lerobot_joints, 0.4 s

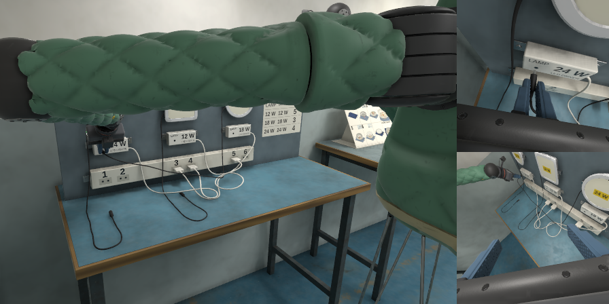R joints 55 34 -25 121 -98 90 11, 705 -101 524, 29 70 -66, 85 -50 -16, 110. L joints 82 65 -98 92 -124 40 45, 926 526 196, 67 1 -74, 1 -100 0, 11. Torso joints 796. Camera -200 709 527, 81 -50 -30, -52 -86 3
{"right_j1.pos": 54.9, "right_j2.pos": 34.1, "right_j3.pos": -25.3, "right_j4.pos": 120.8, "right_j5.pos": -97.6, "right_j6.pos": 90.4, "right_j7.pos": 10.9, "right_grip.pos": 100, "left_j1.pos": 82.3, "left_j2.pos": 64.7, "left_j3.pos": -97.6, "left_j4.pos": 91.9, "left_j5.pos": -123.9, "left_j6.pos": 40.5, "left_j7.pos": 45.3, "left_grip.pos": 10, "t1.pos": 795.6}

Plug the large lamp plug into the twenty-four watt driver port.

{"right_j1.pos": 54.9, "right_j2.pos": 34.1, "right_j3.pos": -25.3, "right_j4.pos": 120.8, "right_j5.pos": -97.6, "right_j6.pos": 90.4, "right_j7.pos": 10.8, "right_grip.pos": 100, "left_j1.pos": 82.3, "left_j2.pos": 64.3, "left_j3.pos": -97.7, "left_j4.pos": 90.9, "left_j5.pos": -122.0, "left_j6.pos": 39.4, "left_j7.pos": 42.5, "left_grip.pos": 5, "t1.pos": 795.7}
